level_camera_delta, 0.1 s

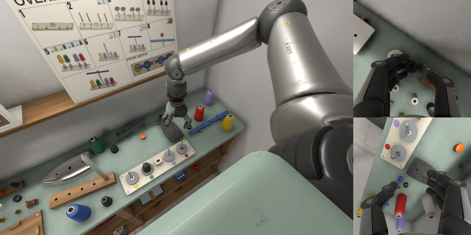R 3 601 446, 1 100 3, -94 0 35, 65, tips 0 -42 145, 23 40 147, 0 40 146, -23 39 147. L -795 712 145, -45 86 23, 46 0 89, 27, tips 0 21 145, 23 -15 145, 0 -23 147, -23 -17 146. Base. Camera 752, 0 78 62, 100 0 0

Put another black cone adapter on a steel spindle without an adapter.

R500500500500500500499t500500500i500501500m500500500r500500500 L500489500506500503485t500493497i500500500m500510498r500501500 B500500500
